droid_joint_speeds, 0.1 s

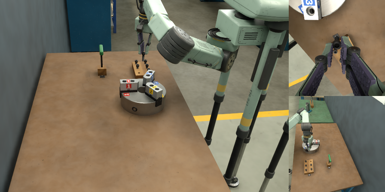R joints -43 112 63 124 57 98 -149, 525 -155 1008, 1 0 -100, 87 -50 1, 14. Torso joints 619. Base. Camera 745 1013 1544, -16 -82 -55, -99 16 5

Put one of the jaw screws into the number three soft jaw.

[-0.68, -0.27, -0.28, 0.26, -0.04, 0.23, 0.38, 0.92, 0.002, 0.000, 0.000, 0.00]
